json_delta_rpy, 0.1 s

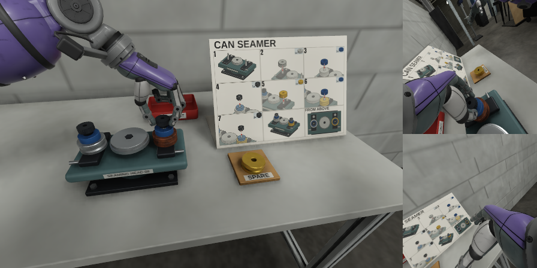R 495 -300 228, 33 77 -56, 91 -42 -4, 96, tips 15 -12 123, 21 106 124, 4 106 125, -13 107 122. L 506 204 136, -1 1 -100, -48 88 1, 25, tips 15 -27 124, 24 -67 126, 7 -67 125, -10 -40 64. Base. Camera 204 25 343, 78 23 -59, 28 -96 0

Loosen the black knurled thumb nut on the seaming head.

{"left": {"position": {"x": -0.5, "y": -0.2, "z": -0.1}, "rotation": {"roll": 0.1, "pitch": -0.1, "yaw": 11.3}, "grip": 0.10, "thumb": {"thumb_x": 0.1, "thumb_y": -1.9, "thumb_z": -0.6}, "index": {"index_x": -0.7, "index_y": 2.3, "index_z": -0.9}, "middle": {"middle_x": -0.7, "middle_y": 1.9, "middle_z": -0.3}, "ring": {"ring_x": 0.0, "ring_y": -0.1, "ring_z": -1.7}}}
